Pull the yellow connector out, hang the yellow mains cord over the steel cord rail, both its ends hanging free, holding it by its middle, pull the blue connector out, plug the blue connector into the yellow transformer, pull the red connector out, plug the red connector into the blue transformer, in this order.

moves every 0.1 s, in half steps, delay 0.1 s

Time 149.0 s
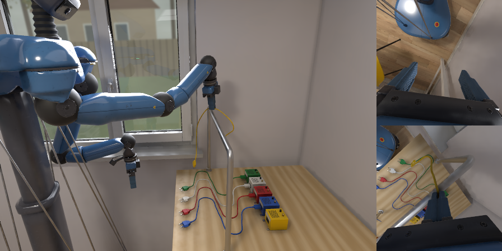C519 R531570525511597522544475587004e475547460 L423664505500600500473500596094e345612491

hold
hold
hold
hold
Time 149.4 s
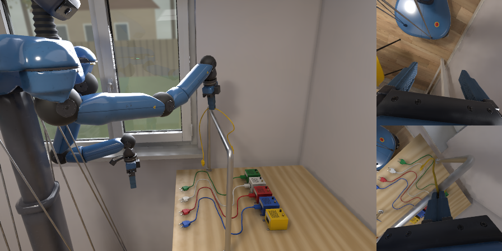C519 R531570525511597522544475587004e475547460 L423664505500600500473500596094e345612491

hold
hold
hold
hold
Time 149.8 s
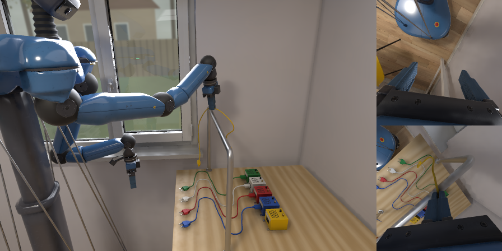C519 R531570525511597522544475587004e475547460 L423664505500600500473500596094e345612491

hold
hold
hold
hold
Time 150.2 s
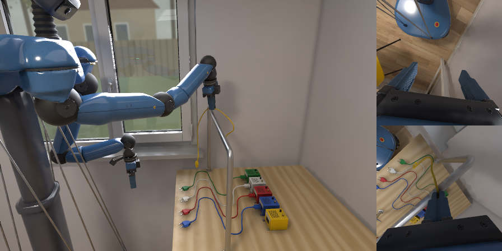C519 R531570525511597522544475587004e475547460 L423664505500600500473500596094e345612491

hold
hold
hold
hold
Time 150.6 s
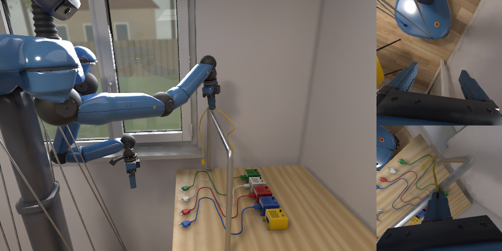C519 R531570525511597522544475587004e475547460 L423664505500600500473500596094e345612491

hold
hold
hold
R510500500
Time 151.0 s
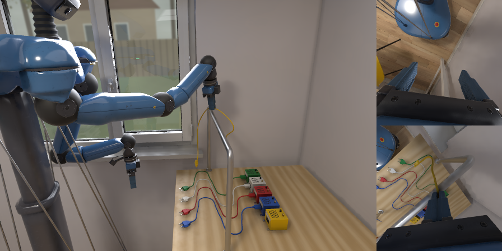C519 R531570525511597522544475587004e475547460 L423664505500600500473500596094e345612491

R517500500
R513498500
hold
hold
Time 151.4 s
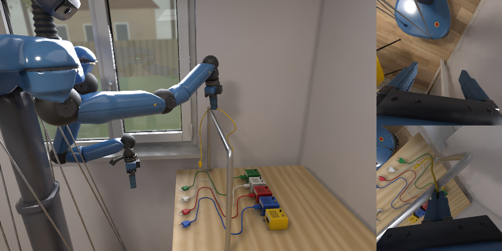C519 R534570526511597522544475587004e476544459 L424664505500600500473500596094e345612491

hold
hold
hold
hold
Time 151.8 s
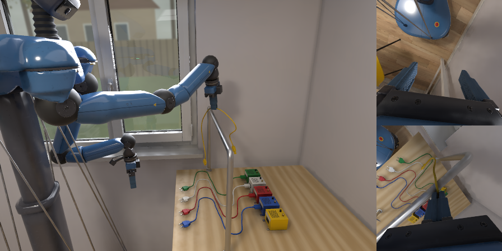C519 R534570526511597522544475587004e476544459 L423663505500600500473500596094e345612491

hold
R501500498500500500514
hold
hold
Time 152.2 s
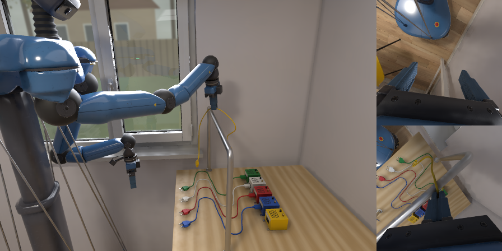C519 R534570525511597522544475587004e476544459 L423664505500600500473500596094e345612491

hold
hold
hold
R498496499501500498505
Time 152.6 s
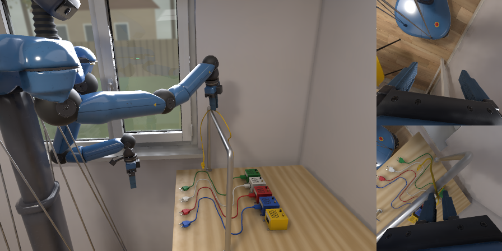C519 R534570525511597522544475587018e476544459 L423663505500600500473500596094e345612491

R500492497507502498500
R501486496515504494510
R502478491521506488500
R496476485523506482507
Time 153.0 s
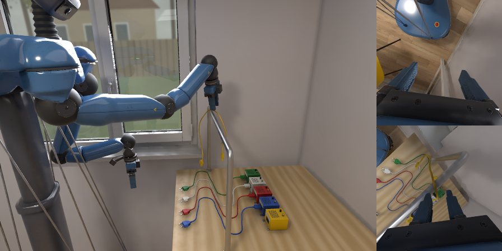C519 R534568525515594529544467583033e476549458 L423664505500600500473500596094e345612491

R491474476523506480500
R484478465521502476500
R477482455515496471500
R470488447509492469500
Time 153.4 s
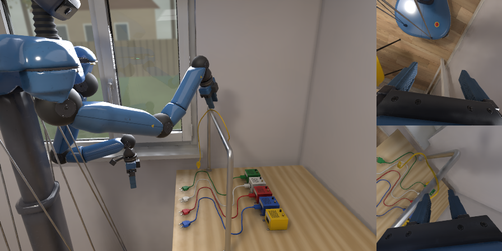C519 R531563519532584544538447575040e473567453 L423663505500600500473500596094e345612491

R467492440505492466500
R467500435503494467500
R467506427498496466500
R467514420495498466500
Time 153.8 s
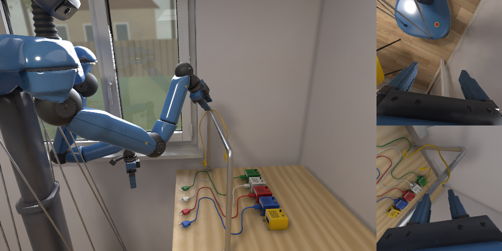C519 R523562503551570549517436575040e464588444 L423663505500600500473500596094e345612491

R467522415491498466500
R467524415490500467500
R467522420491500468500
R474518435492500474500
